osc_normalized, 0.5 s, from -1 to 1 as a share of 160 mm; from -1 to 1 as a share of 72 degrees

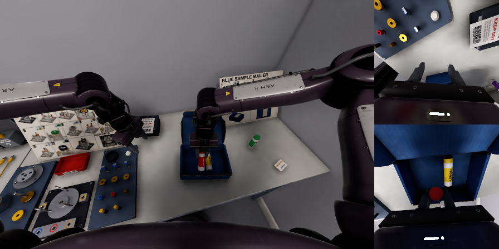R 398 -64 113, -15 0 -99, 1 -100 0, 29. L 425 203 162, 0 -17 -99, 95 -32 5, 60. Base. Head 0 49. Camera 134 2 625, 66 0 -76, 0 -100 0

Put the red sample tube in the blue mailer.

[0.096, -0.009, -0.321, 0.002, -0.089, 0.001, 0.53, -0.004, -0.002, 0.002, 0.000, 0.000, 0.000, -0.10, 0.000, 0.000, 0.000, 0.000, 0.000]
